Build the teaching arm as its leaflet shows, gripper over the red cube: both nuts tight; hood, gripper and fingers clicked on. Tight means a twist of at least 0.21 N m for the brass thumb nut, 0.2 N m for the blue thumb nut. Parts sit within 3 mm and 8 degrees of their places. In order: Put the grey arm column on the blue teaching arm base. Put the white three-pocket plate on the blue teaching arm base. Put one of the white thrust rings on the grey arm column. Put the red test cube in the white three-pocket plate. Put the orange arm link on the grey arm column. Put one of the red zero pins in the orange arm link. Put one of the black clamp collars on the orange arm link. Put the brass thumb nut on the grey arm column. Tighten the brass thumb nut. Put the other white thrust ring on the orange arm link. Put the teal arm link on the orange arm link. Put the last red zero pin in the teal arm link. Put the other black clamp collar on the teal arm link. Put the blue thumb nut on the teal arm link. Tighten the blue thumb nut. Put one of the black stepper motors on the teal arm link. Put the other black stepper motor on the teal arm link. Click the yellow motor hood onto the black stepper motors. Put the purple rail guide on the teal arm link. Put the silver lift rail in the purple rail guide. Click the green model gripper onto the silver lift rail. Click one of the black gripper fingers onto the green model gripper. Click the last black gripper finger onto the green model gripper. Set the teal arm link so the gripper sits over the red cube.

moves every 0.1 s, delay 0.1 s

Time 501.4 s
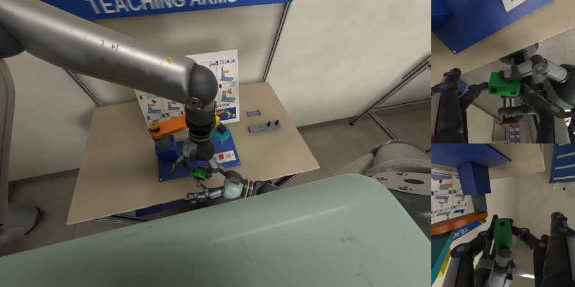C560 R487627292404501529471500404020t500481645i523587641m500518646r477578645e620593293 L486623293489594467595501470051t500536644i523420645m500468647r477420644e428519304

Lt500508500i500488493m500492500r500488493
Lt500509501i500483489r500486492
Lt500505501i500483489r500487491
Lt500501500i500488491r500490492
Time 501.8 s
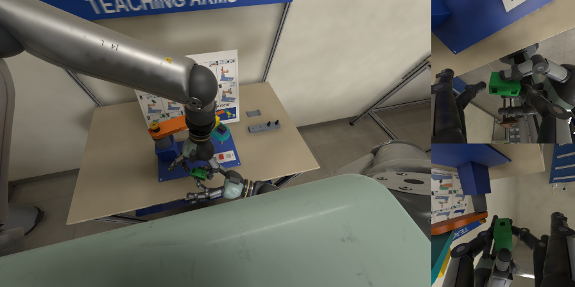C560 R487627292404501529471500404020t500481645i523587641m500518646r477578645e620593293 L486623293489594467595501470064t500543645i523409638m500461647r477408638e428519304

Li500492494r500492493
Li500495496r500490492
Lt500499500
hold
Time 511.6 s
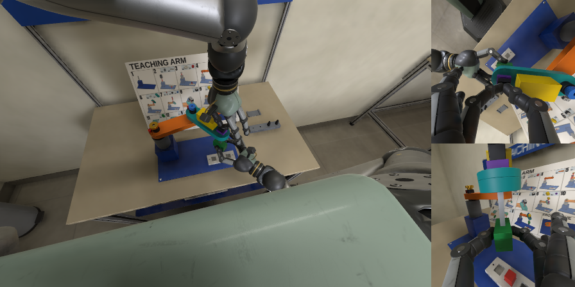C560 R505632325421499562562502579020t500481645i523587641m500518646r477578645e624592287 L505599325499600500421500561000t500508643i523423645m500496646r477423645e439505299

Rt500523489m500466483 Lt500480489i500499500m500531479r500499500
R499498499t500530484m500457474 L499501498t500473483i500497499m500540468r500497499
R498497499m500456473 L499503498m500540467
R498497499m500456472 L499504498t500473483m500541467
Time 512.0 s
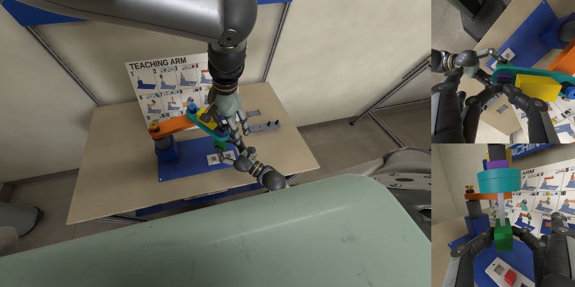C560 R505632325421499562562502579019t500481644i523587641m500518646r477578645e624592287 L505599325499600500421500561000t500507643i523423646m500496645r477423646e439505299

R499496499 L499505498t500473483
R499495499 L499507499
R498494499 L499509499
R498493500 L499510498
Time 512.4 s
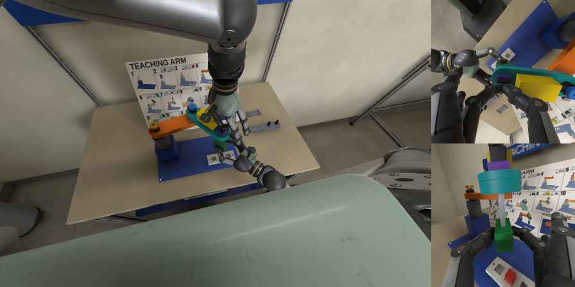C560 R505632325421500562562502579019t500482644i523587641m500518646r477578645e624592287 L506600325499600500421500561000t500507643i523423646m500496645r477423646e439506299

hold
R498493500 L499510498
hold
hold
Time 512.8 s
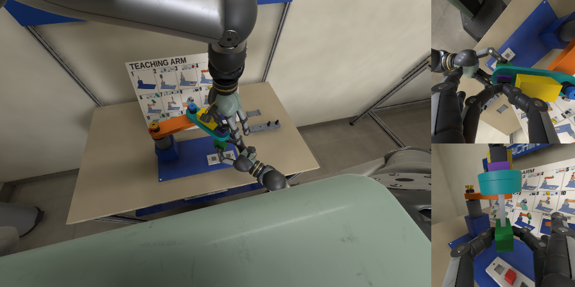C560 R505632325421500562562502579019t500482644i523587641m500518646r477578645e624592287 L506600326499600500421500561000t500506643i523423646m500496645r477423646e439506299

hold
hold
R498496499 L498508498
R498498499 L498506498500500500500
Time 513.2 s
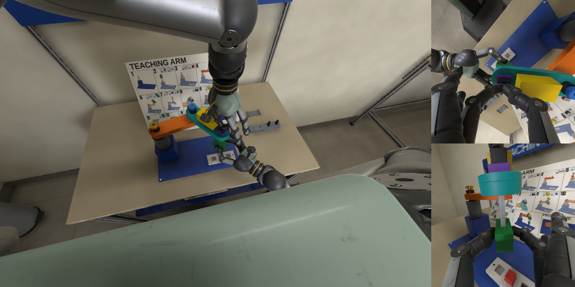C560 R505632325421500562562502579019t500482644i523587641m500518646r477578645e624592287 L506600325499600500421499561000t500506643i523423646m500496645r477423646e439506299

L499504498
R499499498 L499501498
R499501498 L498501498
R499502498 L498501498
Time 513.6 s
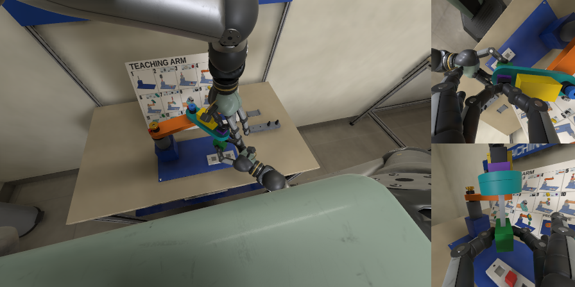C560 R505631325421499562562502579019t500482644i523587641m500518646r477578645e624592287 L506599325499600500421499561000t500506643i523423646m500496645r477423646e439505299

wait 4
L499500499
hold
R499501499
hold
hold
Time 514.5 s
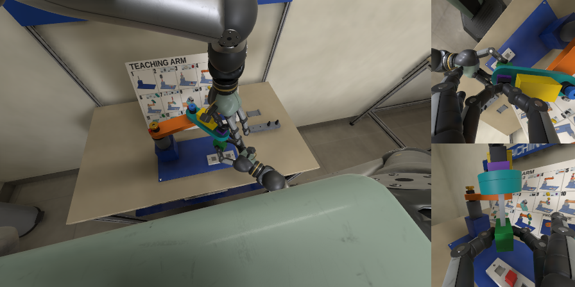C560 R505632325421499562562502579019t500482644i523587641m500518646r477578645e624592287 L505599325499600500421499561000t500506643i523423646m500496645r477423646e439506299

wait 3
Lt500476485i500503501m500538471r500503501
Lt500482490i500506502m500531479r500506502
Lt500488494i500507503m500522487r500507503
Lt500495497i500507503m500513493r500507503
Lt500501500i500506502m500503499r500506502
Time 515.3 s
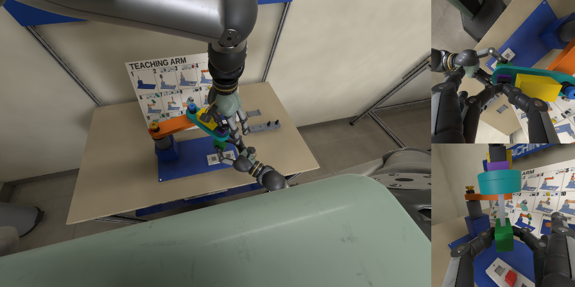C560 R505632325421499562562502579019t500482644i523587641m500518646r477578645e624592287 L505599325499600500421499561000t500507643i523427647m500496646r477427647e439506299

Lt500490495i500495498m500518490r500495498
Lt500478487i500489495m500533476r500489495
Lt500472482m500540467r500490496
Rt500516494m500474489 Li500495498
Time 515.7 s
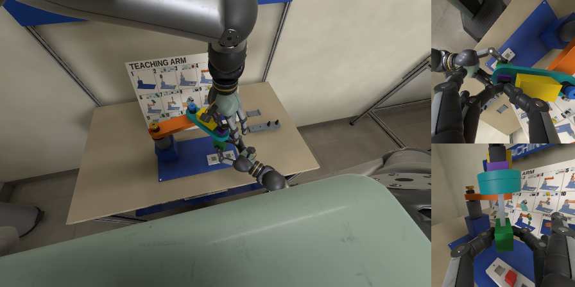C560 R505632325421499562562502579019t500482644i523587641m500518646r477578645e624592287 L505599325499600500421499561000t500508643i523427647m500496645r477427647e439506299

R498500499t500501500m500499500 Lt500474483m500540467r500499499
R498499499t500499500m500500501 Lt500474484
Rm500500499 Li500501500r500501500
Rt500499499m500499499 Li500501500m500541467
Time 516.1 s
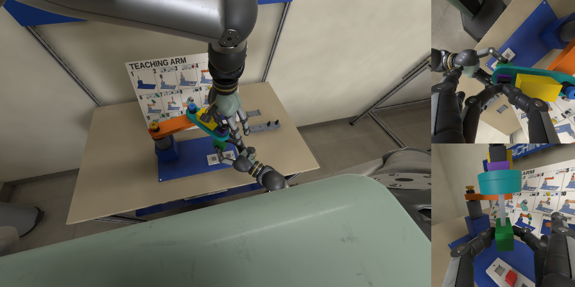C560 R505632325421499562562502579023t500481644i523587641m500521647r477578645e624592287 L506599325499600500421499561000t500506642i523421645m500496645r477422645e439506299

Rt500499500m500499499 Lt500473484
Rt500495500i500501499m500503500r500502499
Rt500491501i500508494m500507500r500512494 Lt500479488i500506502m500535475r500506502
R501499497i500512491m500507500r500517491 L499498498t500485491i500507503m500528482r500507503
R505499494t500495501m500504500r500514492 L499493498t500491495i500507503m500519489r500507503
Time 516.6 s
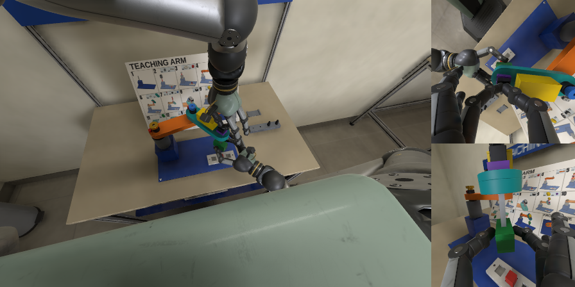C560 R505632325421499562562502579030t500477644i523588640m500524647r477580644e624592287 L506599325499600500421499561000t500506643i523423645m500496646r477423645e439505299

R510499490i500509493m500501500r500513491 L498488498t500498498i500507502m500510495r500507502
R515498486t500499500r500509492e508490495 L496483498501501500500t500502500i500502501m500502499r500502501e497488493
R515490486500500497500t500503500i500504497m500496500r500508493 L487484496501503499500t500502500i500492497m500501499r500492497
R510479489499500492500t500504499m500494498r500503497 L474490494501505497500i500485494r500485494
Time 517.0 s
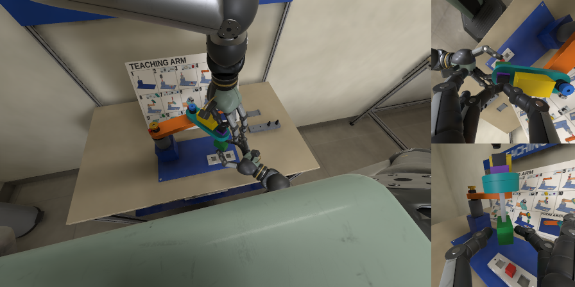C560 R509632321421500562562502579039t500472645i523601631m500528647r477599632e626590285 L505595325499600500421499561000t500509643i523432648m500496646r477431648e438502297

R509476498498500488500t500514496i500498502m500479493r500501499 L463497493501508494500i500484493r500484493
R513478509498499485500t500502500i500501499m500498500r500504496 L455500492502512493500i500488494r500488494
R519486517497498482500t500507498i500500499m500491498r500503497 L451501491503514492500t500495497i500491495m500509495r500491495
R525496522497497480500t500496502i500502498m500508504 L448501490504516490500t500504501i500482487m500497502r500482488e431509472
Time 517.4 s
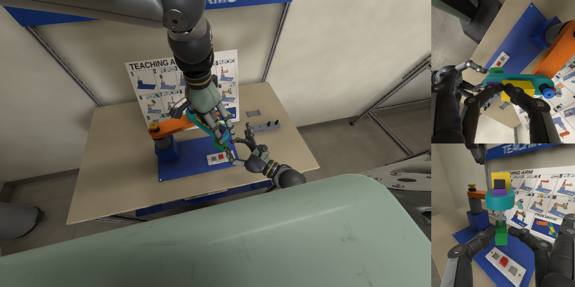C560 R515623321422514561561493579018t500479643i523601631m500515643r477598633e635574282 L490593323507600502429503571000t500510643i523415642m500495646r477415642e418502293

R527502524496497479500i500503497m500506502r500504496 L446502489505518490500t500503501m500497502
R526505523496496478500r500507494 L446502489506518490500
R525506522495495477500 L448502489506517491500
R525508523494495477500r500504496 L452502491506515492500t500500501m500501500
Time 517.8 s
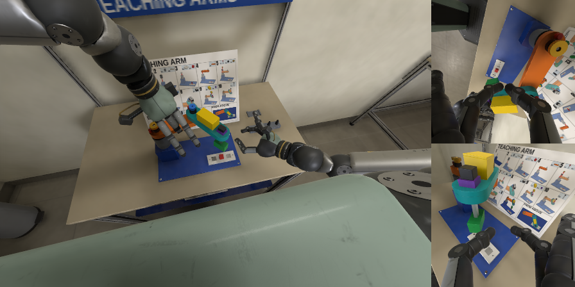C560 R526624332428541556552479583027t500477645i523600631m500522646r477598633e641555274 L468594319523597506451506587002t500512644i523399630m500493647r477400631e387508277

R525508523494494478500 L458502492505512493500e461520458
R525509522494493478500 L462502493505510494500t500495497i500501501m500513493r500499499e471517461
R524509521493492478500 L468500494504508496500t500483491i500505505m500530481r500502501
R523509521493491478500 L474500494503506497500t500474483i500506505m500540467r500505504
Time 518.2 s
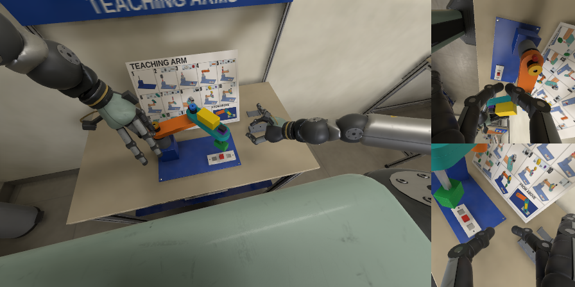C560 R537628342441567546536471589029t500476645i523600631m500523647r477602629e642551274 L449595315535593508470503595000t500512644i523398629m500496646r477400631e369517258

R523510522492491479500 L480501496503504498500t500479488i500506505m500532476r500509507
R522510522491490479500 L485501497502503499500t500486492i500506505m500523484r500510507
R523511521491490480500 L491500498t500493496i500506505m500515491r500510506
R523511522491489480500e476508544 Lt500499499i500507505m500505497r500508505
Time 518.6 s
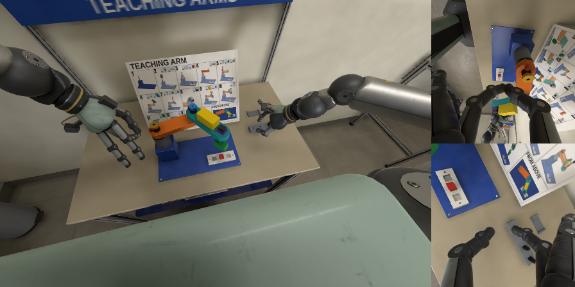C560 R548633352460586531514472595029t500476645i523600631m500523647r477602629e637556287 L440595314539591509477500597000t500510642i523404635m500499644r477410639e364523248

R523511522490489482500 Lt500504501i500507505m500498501r500501500
R522511522490490483500 Li500503502m500497501r500492495
R520512519490491485500e472501536 L500499498t500503500i500499499r500489493
R518511517492491488500e474491532 Lt500497498i500495496m500506496r500487492
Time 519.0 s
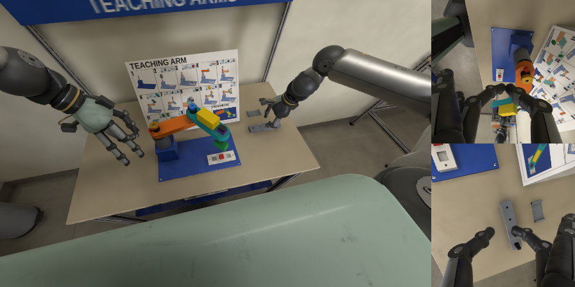C560 R559638362482597514493485599029t500476645i523600631m500523647r477602629e626559303 L439595313539592509477500597000t500513643i523411640m500497645r477419645e363523248

R517509515494493490500e477489527 Lt500484492m500524484
R515507514495495492500e480490521 Lt500474485i500495496m500536471r500495497
R512505510496496494500e483493517 Lt500477487i500499499m500532475r500502501
R508503507498497496500e488495512 Lt500484491i500503502m500524483r500507505
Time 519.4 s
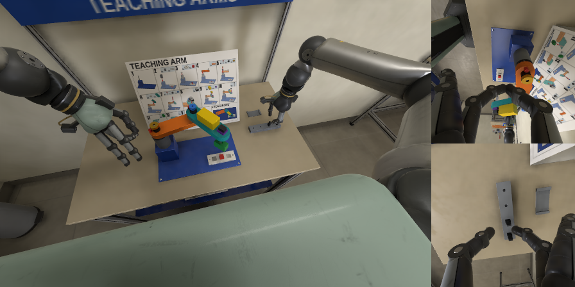C560 R567642370496600502481497598029t500476645i523600631m500523647r477602629e617555314 L439595313539592509477500597000t500511642i523411640m500500643r477407637e364523247

R505502503e494497506 Lt500490495i500505503m500516490r500509506
R502500501500500499500 Lt500497498i500505503m500507496r500507504
Lt500504500m500498501
Lt500505501i500495497m500495502r500497498
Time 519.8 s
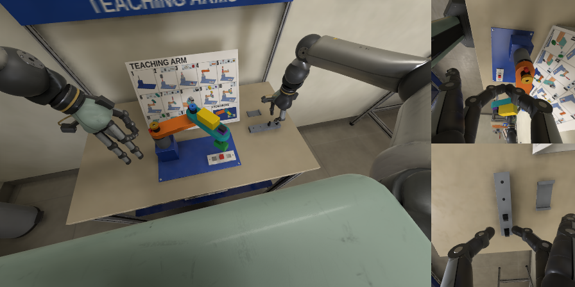C560 R570643372500600500479500598029t500476645i523600631m500523647r477602629e614553317 L439595313539592509477500597000t500512642i523418644m500499643r477416643e363523247

Li500490494r500493496
Lt500497499i500488492m500505498r500492495
Lt500484493i500490493m500523485r500493495
Lt500473485i500495496m500536471
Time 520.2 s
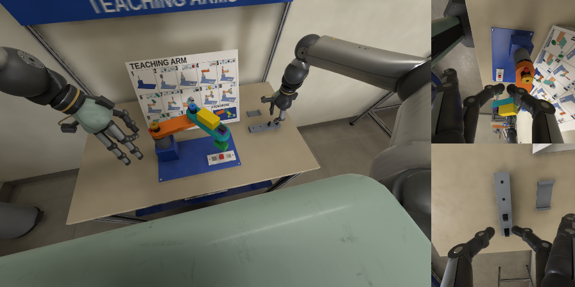C560 R570643372500600500479500598029t500476645i523600631m500523647r477602629e614553317 L439595313539592509477500597002t500515642i523412641m500496644r477412641e363523247

Lt500477487i500499499m500531475r500499499
Lt500484492i500503502m500523484r500502501
Lt500491496i500505503m500515491r500504502
R501500499 L501499499t500497499i500505503m500506497r500504502
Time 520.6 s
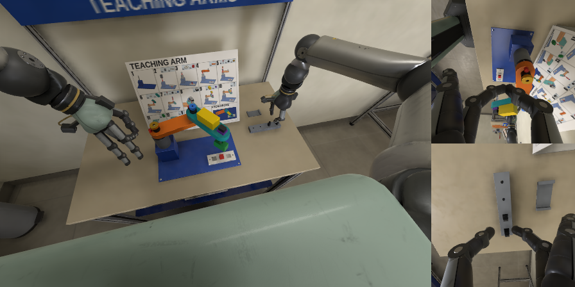C560 R570643372500600500479500598029t500476645i523600631m500523647r477602629e614553317 L439595313539592509477500597000t500511641i523414642m500500642r477415642e363523247

Lt500504501m500497502
Lt500505502i500495497m500494503r500492496
Lt500505501i500490494r500487492
Lt500497499i500488492m500505497r500485490
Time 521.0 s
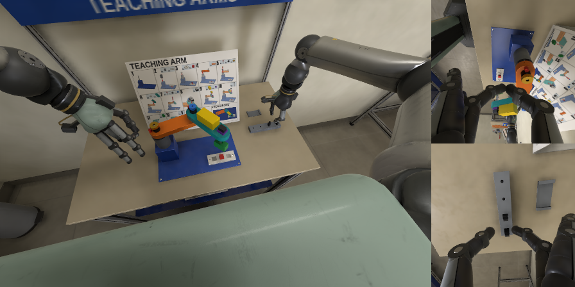C560 R570644372500600500479500598029t500476645i523600631m500523647r477602629e614553317 L440595313539592509477500597000t500514642i523419645m500497644r477422647e364523248

Lt500484493i500490493m500524485r500488492
Lt500473485i500495496m500537471r500492495
Lt500477487i500499500m500530476r500498498
Lt500484491i500504503m500522484r500504502
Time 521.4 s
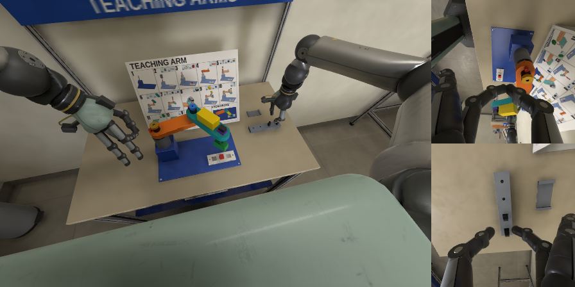C560 R570644372500600500479500598029t500476645i523600631m500523647r477602629e614553317 L440595313539592509477500597000t500512641i523410640m500501642r477411640e364523248

R499502500500499500500 Lt500491495i500506504m500514491r500507504
R499507501e495498504 Lt500497498i500507504m500506497r500507504
R499514502500499500500e493499506 Lt500504501m500497502r500507504
R498518504500499500500e490500509 Lt500505502i500497498m500494503r500504502
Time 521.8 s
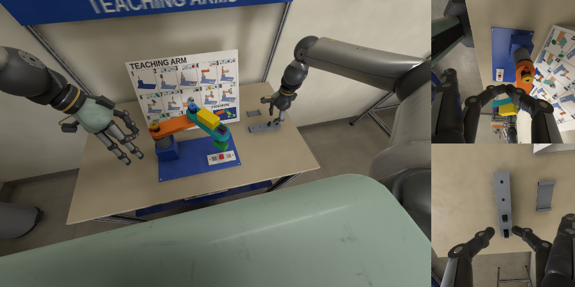C560 R570645373500600500478500598029t500476645i523600631m500523647r477602629e613553317 L440595313539592509477500597000t500512641i523416643m500500642r477415642e364523248

R498519502500499500500e491499507 Li500490494r500499499
R499515500 Lt500498500i500486491m500503499r500495497
R500510499 Lt500484493i500489492m500522486r500493496
R500507498 Lt500473486i500494496m500536472r500497498
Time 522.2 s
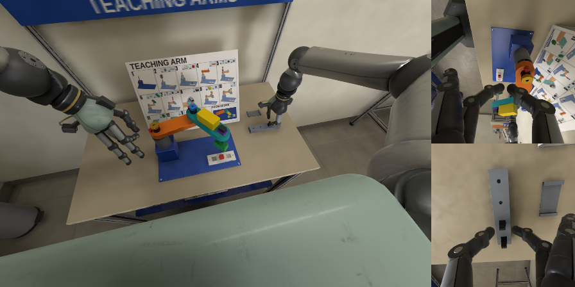C560 R569653374500600500477500597029t500476645i523600631m500523647r477602629e611553319 L440595313539592509477500597003t500516643i523413641m500495645r477417643e364523247

R500504499 Lt500476486i500499499r500503501
R500501499 Lt500483491i500504502m500523483r500507504
Lt500490495i500507505m500515491r500507504
Rt500502500i500502498m500499500 Lt500497498i500507504m500507496r500507503
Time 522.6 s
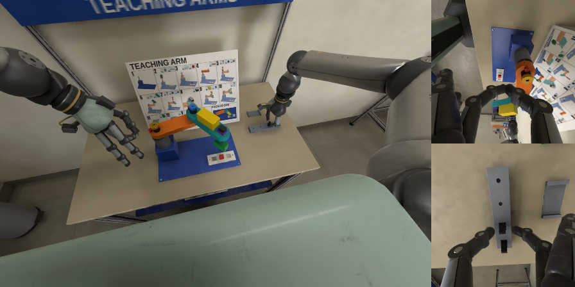C560 R569656374500600500477500597029t500476645i523600631m500523647r477602629e610554320 L440595313539592509477500597000t500511641i523411640m500500642r477417643e364523248

Rt500505500m500495500 Lt500503501i500507504m500498502r500507503
Lt500506502i500502501m500494503r500503501
Rt500505500m500495500 Lt500505501i500498498r500495498
Rt500505500m500495500 Lt500498500i500494496m500503499r500490495
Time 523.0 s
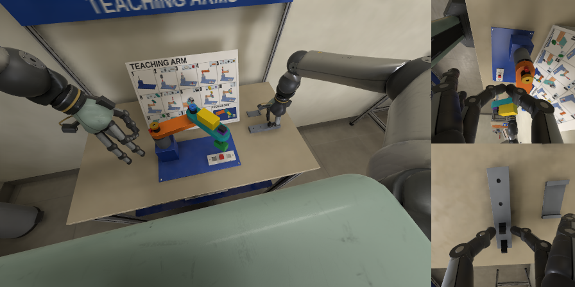C560 R569656374500600500477500597023t500479645i523600632m500520647r477602629e610554320 L440595313539592509477500597000t500514642i523418644m500497644r477425646e364523248

Rt500505500m500495500 Lt500485493m500522486r500489494
Rt500505500m500495500 Lt500473486i500498499m500536472r500494497
Rt500505500m500495500 Li500505503r500503501
Rt500505500m500495500 Lt500483491i500507504m500523483r500507504
